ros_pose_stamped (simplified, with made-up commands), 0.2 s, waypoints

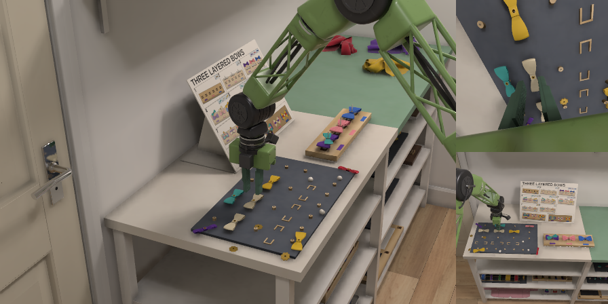R 840 137 44, 0 1 -100, -90 -43 0, 23. Base. Camera -325 1056 910, 72 -52 -45, -60 -80 -3
pose: {position: {x: 0.8401, y: 0.1374, z: 0.0435}, orientation: {x: -0.844, y: 0.536, z: 0.001, w: 0.003}}
gripper: {position: 0.0234}
base: {forward: 0.0000, left: 0.0000, turn_left: 0.000}

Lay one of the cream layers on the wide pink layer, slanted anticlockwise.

pose: {position: {x: 0.8374, y: 0.1362, z: 0.0275}, orientation: {x: -0.847, y: 0.532, z: -0.002, w: 0.001}}
base: {forward: 0.0000, left: -0.0001, turn_left: 0.000}
